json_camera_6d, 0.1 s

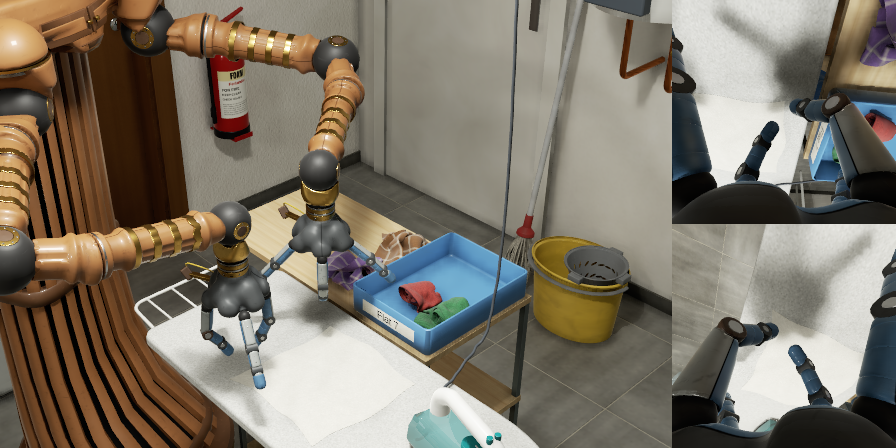R -190 240 1863, 2 85 52, 94 -20 28, 27, tips 0 -24 179, 144 0 160, 0 23 179, -145 0 159. L -29 134 2000, 1 85 52, -4 -52 85, 28, tips 0 24 179, 145 0 159, 0 -24 179, -146 0 158. Base. Camera 2124, -2 -86 -52
{"right": {"position": [-0.190, 0.240, 1.863], "rotation": [-0.344, -0.481, 0.807, 0.939, -0.195, 0.284], "gripper": 0.027, "thumb": [0.000, -0.024, 0.179], "index": [0.144, 0.000, 0.160], "middle": [0.000, 0.023, 0.179], "ring": [-0.145, 0.000, 0.159]}, "left": {"position": [-0.029, 0.134, 2.000], "rotation": [-0.999, 0.031, -0.024, -0.036, -0.520, 0.853], "gripper": 0.028, "thumb": [0.000, 0.024, 0.179], "index": [0.145, 0.000, 0.159], "middle": [0.000, -0.024, 0.179], "ring": [-0.146, 0.000, 0.158]}, "base": [0.000, 0.000, 0.000]}

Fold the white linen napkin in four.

{"right": {"position": [-0.192, 0.246, 1.866], "rotation": [-0.319, -0.487, 0.813, 0.947, -0.183, 0.263], "gripper": 0.028, "thumb": [0.000, -0.024, 0.179], "index": [0.147, 0.000, 0.157], "middle": [0.000, 0.023, 0.179], "ring": [-0.147, 0.000, 0.157]}, "left": {"position": [-0.028, 0.152, 1.991], "rotation": [-0.991, -0.048, 0.122, 0.129, -0.513, 0.849], "gripper": 0.028, "thumb": [0.000, 0.023, 0.179], "index": [0.146, 0.000, 0.158], "middle": [0.000, -0.024, 0.179], "ring": [-0.146, 0.000, 0.157]}, "base": [0.000, 0.000, 0.000]}
